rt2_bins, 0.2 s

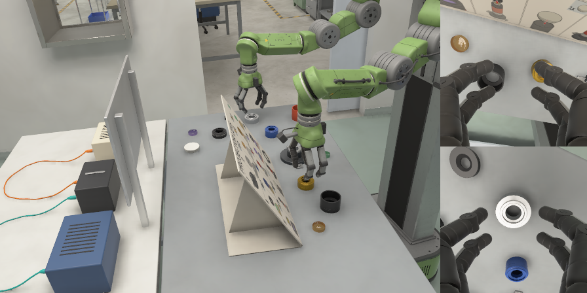R 555 -190 919, 0 0 -100, -98 -21 0, 60, tips 18 -38 147, 18 38 147, -18 38 147, -18 -37 147. L 570 353 972, 0 0 -100, 5 -100 0, 48, tips 18 32 147, 18 -32 146, -18 -32 146, -18 32 146. Base. Camera 983 1182 1625, -17 -83 -53, -96 25 -8

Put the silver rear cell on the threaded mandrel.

0 129 128 109 128 128 128 133 128 128 128 128 128 128 128 128 128 128 128 128 128 128 128 128 128 128 159 128 128 128 128 128 128 128 128 128 128 128 128 128 128 128
